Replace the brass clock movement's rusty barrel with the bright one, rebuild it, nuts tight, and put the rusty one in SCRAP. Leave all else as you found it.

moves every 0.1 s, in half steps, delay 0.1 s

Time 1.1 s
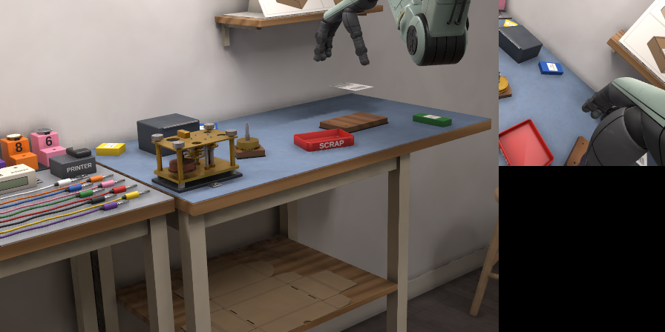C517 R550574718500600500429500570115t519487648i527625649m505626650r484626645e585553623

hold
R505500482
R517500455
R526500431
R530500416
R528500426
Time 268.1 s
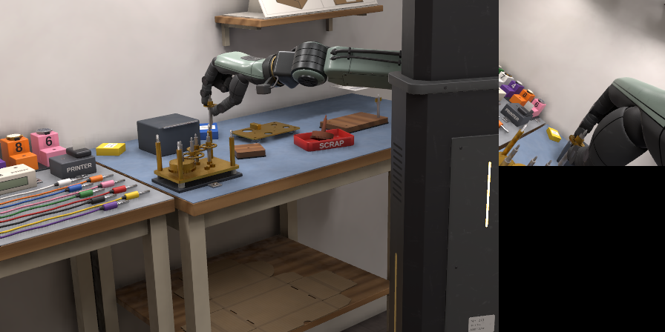C517 R473586652448576539439435546004t520538648i522569650m508555576r486551567e606558594

R496540503504500497500
R497552501503500499500
R499554502
R500552500
R500544500
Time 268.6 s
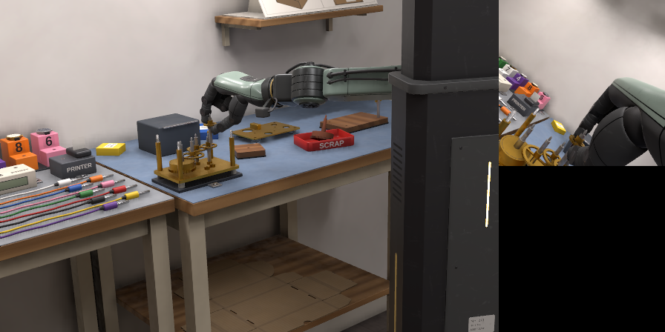C517 R472598653449576541439435545004t520538648i522569650m508555576r486551567e604559595

R499532502
R498522504
R499512502
hold
hold
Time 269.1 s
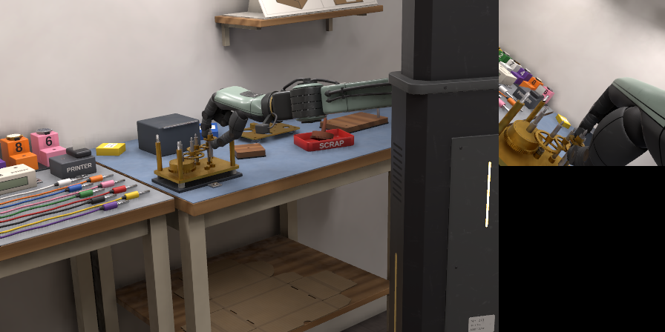C517 R472605653449576541439435545004t520538648i522569650m508555576r486551567e602559595

hold
R502504501
R504510500
R503512499
R502510501
R500506500
R500502500
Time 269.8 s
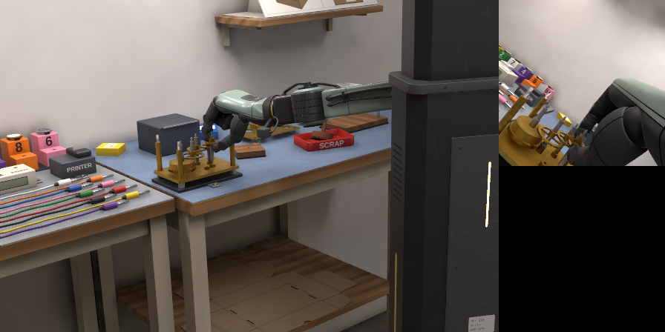C517 R472607653449576541439435545004t520538648i522569650m508555576r486551567e602559595

hold
hold
R500502500
R500506500
R500508500
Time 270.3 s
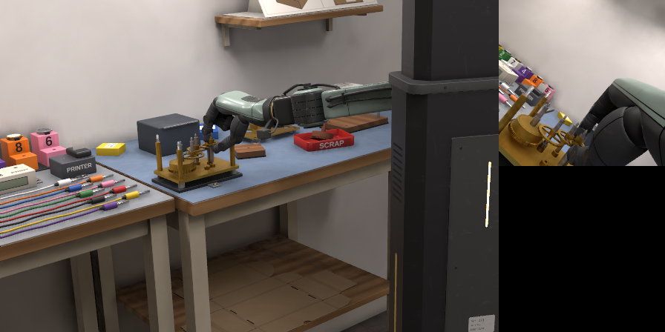C517 R472607653449576541439435545004t520538648i522569650m508555576r486551567e601559595

R500506500t501511497i501490497
Rt500504499i500497499
R500502500500498500500t500499500i500501500
hold
R500500500500502500500t500499500
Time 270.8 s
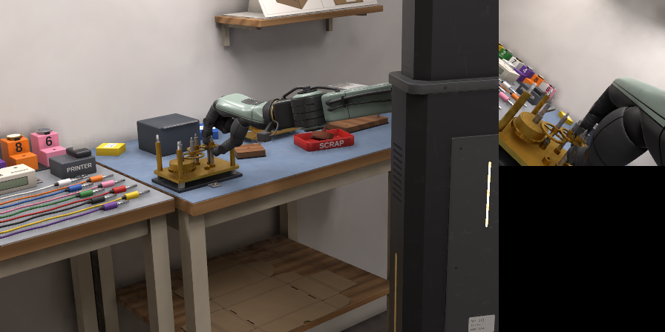C517 R472609653449576540439435544006t520538648i521571650m508555576r486551567e601559595

Rt500499500i500500499
R500500500500500500500t500497500i499502500
Rt500492500i499510500m500498503r500499503
Rt500489500i498515500m500499504r500497507
Rt500493500i499510500m500499509r500497508
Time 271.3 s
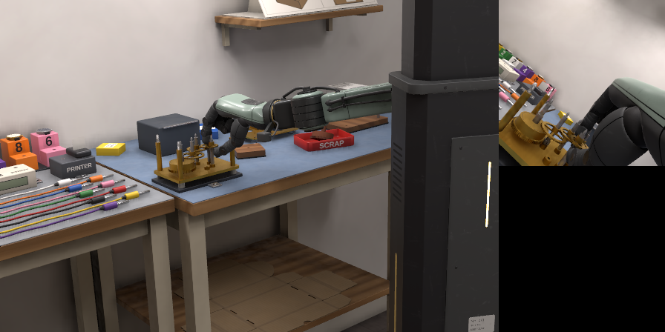C517 R472609653449576541439435545012t520533648i521575650m508554577r486551568e601559596

R503500499t499498500m500501506r500499507
R504502497m500500504r500500503
R501502498m500500503r500500504
R501502498r500500505
R501498498m499500503r500500505
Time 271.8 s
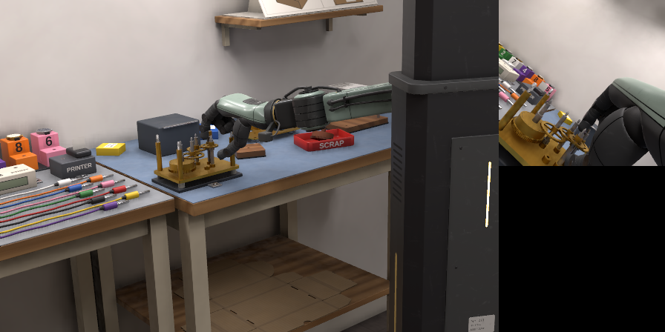C517 R473608653449576541439435545023t519527648i520585650m508553585r486549576e602559595

R500480500r500500506
R497462501m500500502
R498452499m500500502r501500500
R500450500t500501500i500499500r500500498
R505448507499502497500t500504500i500495500r500500497
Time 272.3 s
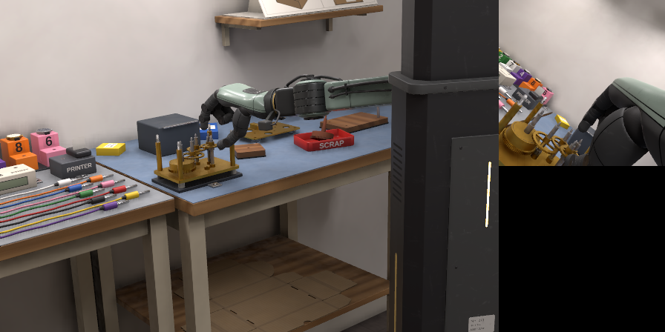C517 R473601653449576541439435545022t519527648i520585650m508553589r487548583e604559595

R512446516500506496500t500508500i500492500
R518442526499508493500t500510500
R523438533499510490500t500503500i500496499m500500499
R531436544496514486500t500498500i500499500m500500501
R545436563494520478500t500500501i500497500m500500501
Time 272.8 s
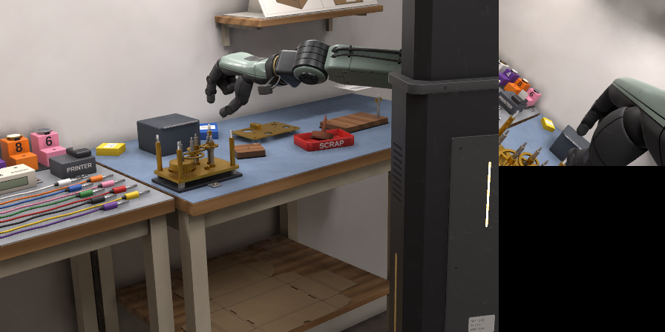C517 R477586658455579542438439549010t519536648i521577650m508553589r487548580e605558593

R559444580493524471500t500501500i500500501m500500501
R571472591491530466500t501508498i501493498m500500498r500500498
R578500600488532464500t500502500i500499500m500500499r500500501
R580518603489528466500t500503500i500497500r500500501
R584526601492522473500t500506499i501494499m500500498r500500498
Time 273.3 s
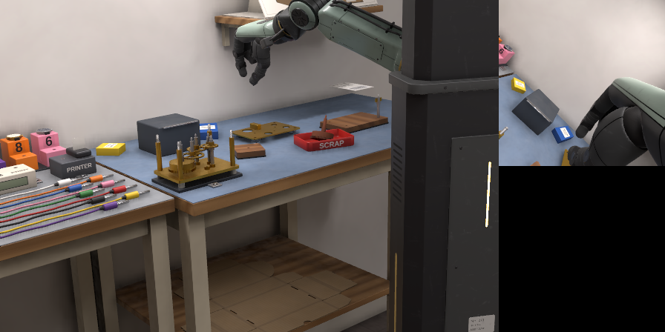C517 R496576680488590541438461568004t520539648i521573649m508552589r487548579e593561592

R586530597494518478500t500500501i500501500m500500501r499500500
R588530594495514484500t500498501r500500501
R587532591496510486500i499504501
R589532592497510489500
R592530594498508492500t500499500
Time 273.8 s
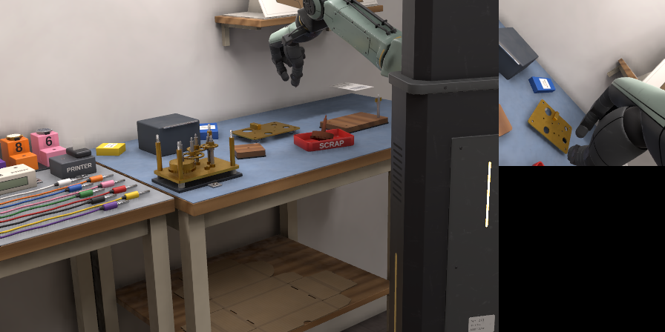C517 R520584705510593534443477579005t520539649i521574650m508552590r487548580e582562597

R594532595499506493500
R596532596499506493500
R595532593499506493500
R595532593499506493500
R597534594
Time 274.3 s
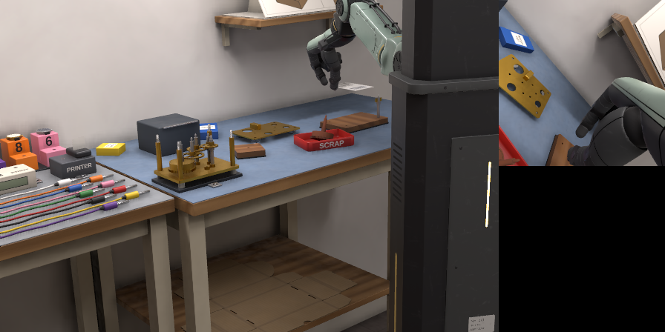C517 R545592731517594531445483582006t520538649i521574650m508552590r487548580e576562609

R598532592500504496500
R596532591
R586530584499504497500
R577526572
R556518551
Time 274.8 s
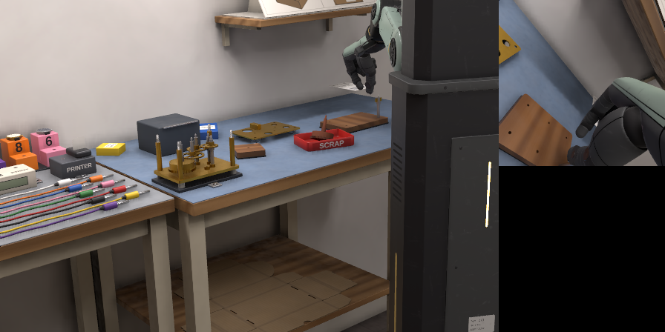C517 R571600755520593529447485584006t520538649i521574650m508552590r487548580e578559630

R536512534502502496500
R516508516
hold
hold
R500500500500500500500
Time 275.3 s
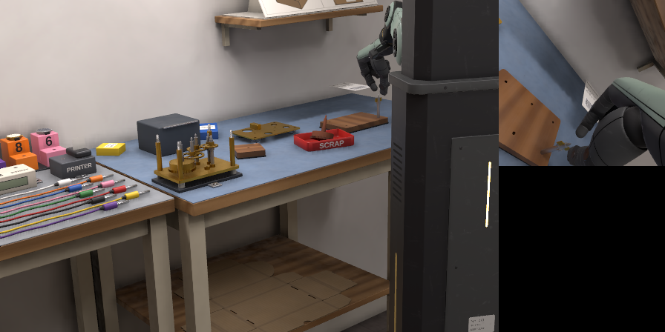C517 R580603764522593529448486584006t520538649i521574650m508552590r487548580e580556638

R500500500
R500504500
R498514499
R498524499
R498526499
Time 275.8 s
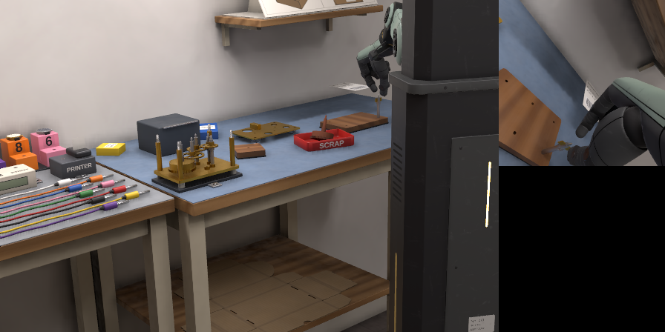C517 R580605764522593529448486584006t520538649i521574650m508552590r487548580e580556638

R500522500
R501512498
hold
R500500500
hold
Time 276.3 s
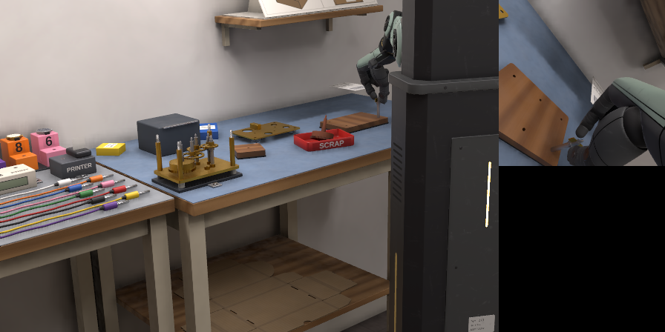C517 R580609763522593530448486584006t520538649i521574650m508552590r487548580e580556638

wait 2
Rt500503500i500499500
R500500500t500506500i501496500
R500500500500498500500i501495500
Rt500505500i501495500
R500500500500502500500t500505500i500495500
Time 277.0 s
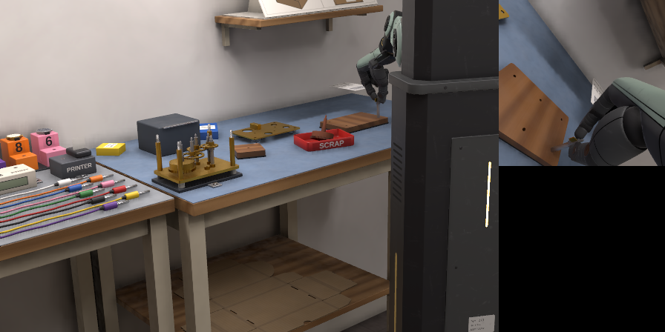C517 R579609764522593530447486584000t520543649i522570650m508552590r487548580e580556638

R500500500500502500500t500501500i500497500
Rt500505498i500495498m500500499r500500499
Rt501511496i502490496m500500496r500500496
Rt502516494i503486494
Ri502487495m500500496r500500496
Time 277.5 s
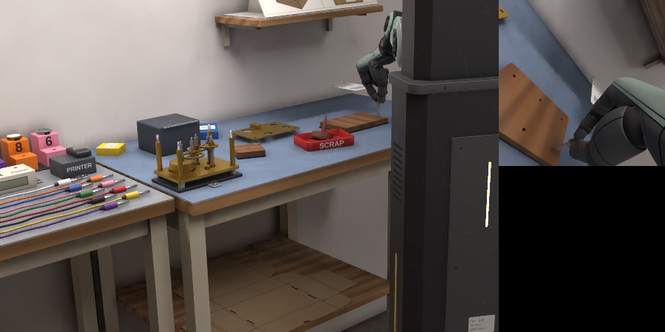C517 R579609764522593529448486584000t519545649i522567650m508553587r487548578e580556638

Ri502487495m500500496r500500497
Rm500500496r500500497
Rm500500496r500500497
Rm500500496r500501497
R500490500
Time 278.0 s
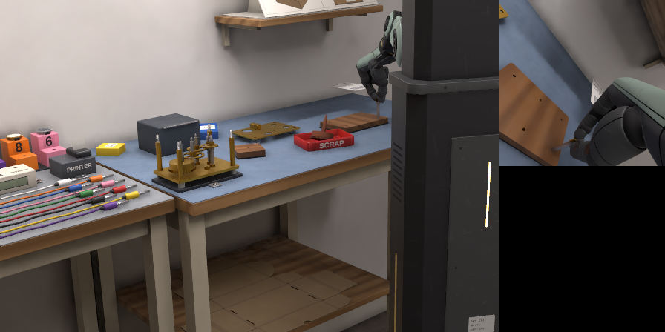C517 R580609764522593529448486584000t519546648i522567649m508553581r487549572e580556638

R500480500m500500497r500501497
R498472499
R494466494t503515495m500501497r500501497
R477470476
R459478455
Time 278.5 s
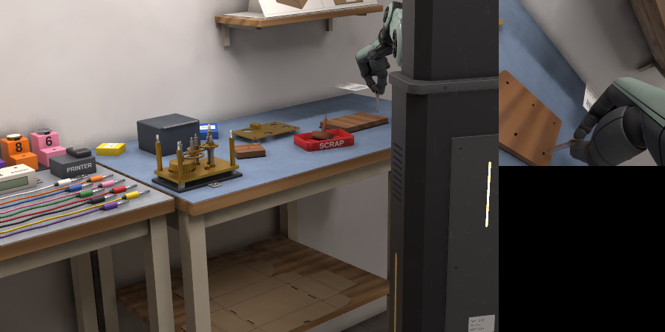C517 R578602763522593530448486584000t519546648i522567649m508554576r487550568e580556637

R440480435r500501499
R428482424
R423482419
R423482419
R422480421
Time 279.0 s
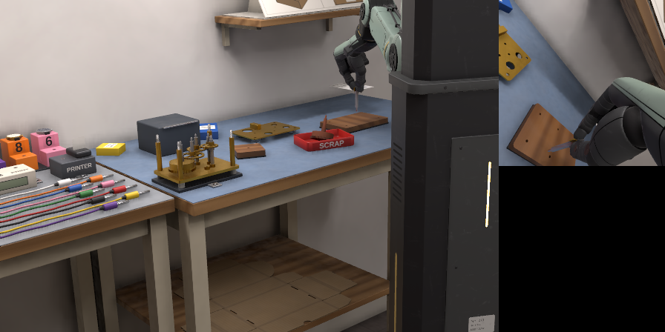C517 R560597743522593530448485584000t519546648i522567649m508554576r487551567e576561621

R421480420
R420478422
R421476423
R421476423
R419478424
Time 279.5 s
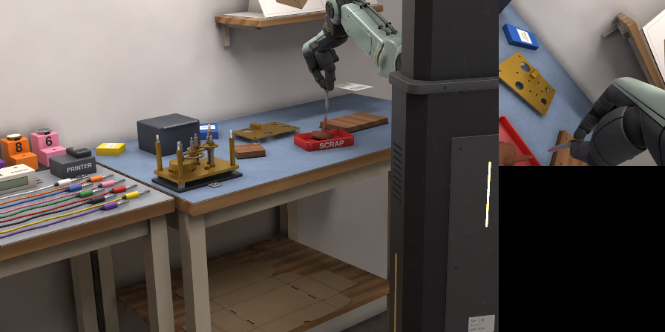C517 R539591721522593530448485584000t519546648i522567649m508554576r487551567e577562605

R419476424t504515495
R420476425
R419478424
R418480421
R418482421
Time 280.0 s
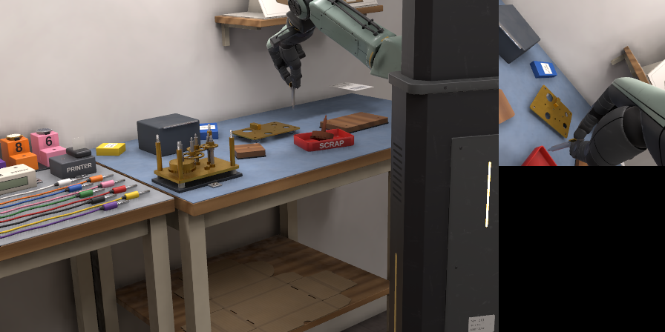C517 R517584700522593530448485584000t520546648i522567649m508554576r487551567e580562601

R420486422
R421490420
R419492419
R420496417
R420498417
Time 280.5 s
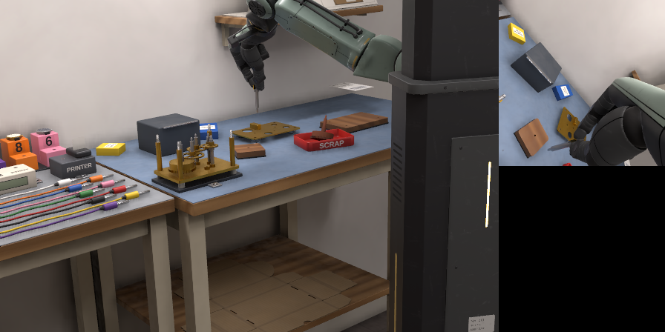C517 R495581677522593530448485584000t520546648i522567649m508554576r487551567e576562604

R421502416
R421504416
R425506420
R435508428
R452506446
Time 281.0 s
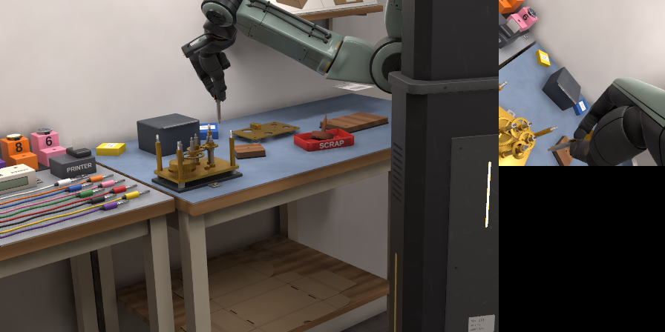C517 R474581655522593530448485584000t520546648i522567649m508554576r487551567e563561605

R469504465
R486502483
hold
hold
R500520500
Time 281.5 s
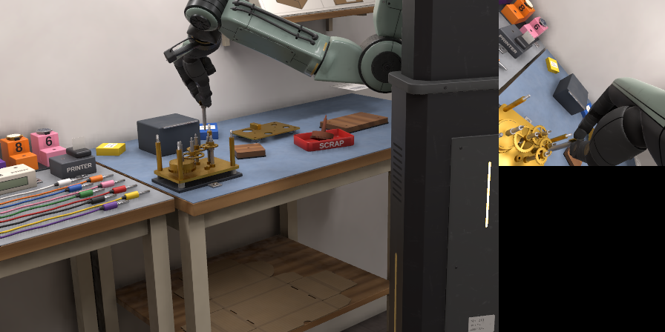C517 R469582648522593530448486584000t520546648i522567649m508554576r487551567e557560604

R502542501
R502554501t505515495
R500556500
R500552500
R500544500
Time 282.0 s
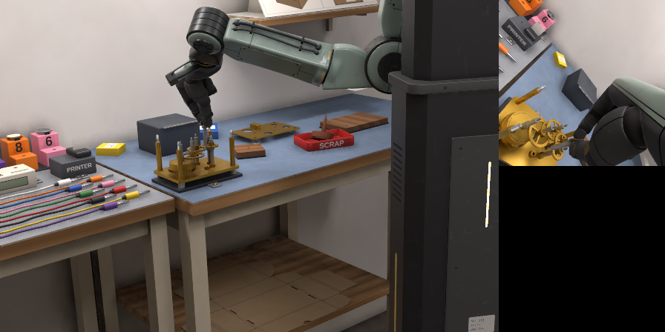C517 R469595648522593529448486584000t521546648i522567649m508554576r487551567e559561604

R499532502
R499522502
R499512502
hold
hold
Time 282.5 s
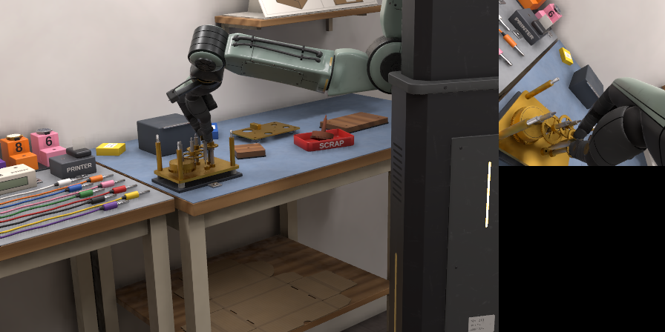C517 R468602649522593529448486584000t521546648i522567649m508554576r487551567e561561604

hold
R504504500
R506508501
R504510500
R503510499
R501510498
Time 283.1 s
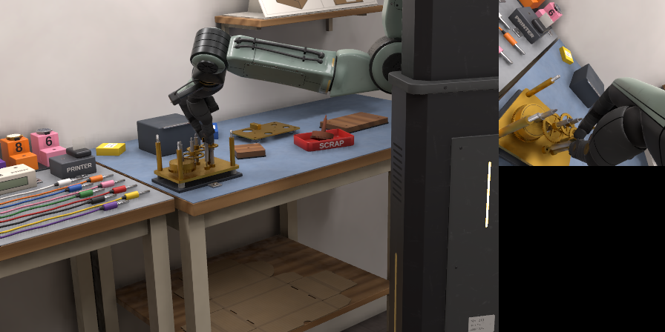C517 R469603649522593530448486584000t521546648i522567649m508554576r487551567e562561604

hold
hold
hold
R502498501
R504490502
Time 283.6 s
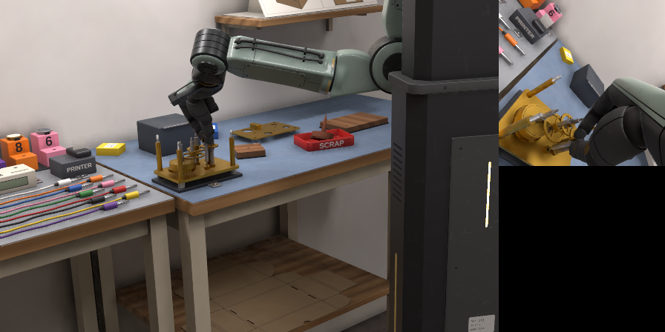C517 R469603649522593530448485584000t520546648i522567649m508554576r487551567e562561604

R502490501
hold
hold
R500500500
hold
R500506500
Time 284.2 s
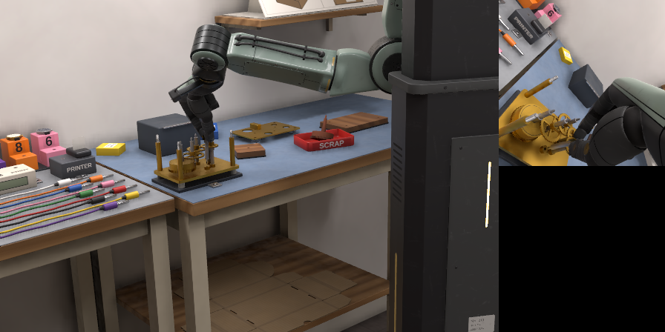C517 R469601649522593529448486584000t521546648i522567649m508554576r487551567e562561604

R501510498
R501510498
R501510498
Rt502515495
R500502500
